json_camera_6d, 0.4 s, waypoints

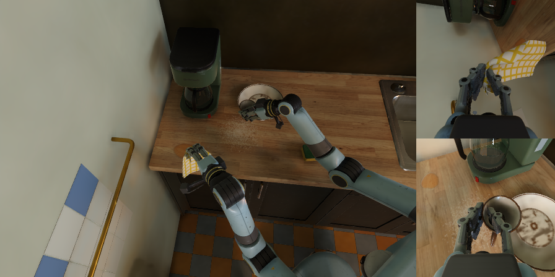R 152 -109 1160, -62 5 78, 48 -77 43, 8. L -50 39 902, -46 -46 76, 26 75 61, 3. Camera 1034, -6 -52 -85
{"right": {"position": [0.152, -0.109, 1.160], "rotation": [-0.622, -0.639, -0.453, 0.478, -0.768, 0.428], "gripper": 0.008}, "left": {"position": [-0.050, 0.039, 0.902], "rotation": [0.850, -0.475, 0.226, 0.259, 0.752, 0.605], "gripper": 0.003}}

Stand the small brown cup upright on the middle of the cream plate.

{"right": {"position": [0.208, -0.173, 1.201], "rotation": [-0.511, -0.769, -0.383, 0.708, -0.630, 0.321], "gripper": 0.000}, "left": {"position": [-0.050, 0.039, 0.902], "rotation": [0.850, -0.475, 0.227, 0.259, 0.752, 0.606], "gripper": 0.000}}
